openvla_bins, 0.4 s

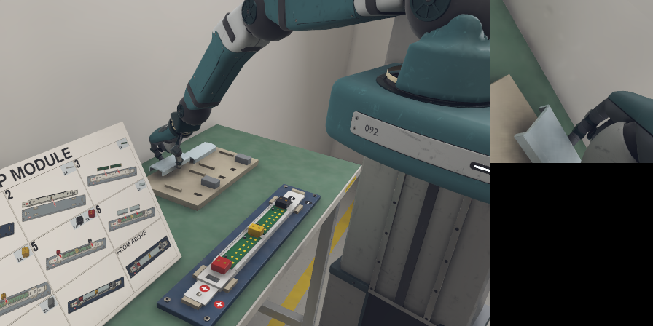R -205 -6 1265, 8 70 71, -86 -30 40, 27, tips 15 17 124, 15 75 125, 6 44 65. Base. Camera 606, 9 -90 -43

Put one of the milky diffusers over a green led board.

157 131 82 128 128 128 32 128 128 128 128 128 128 128 129 126 128 128 128
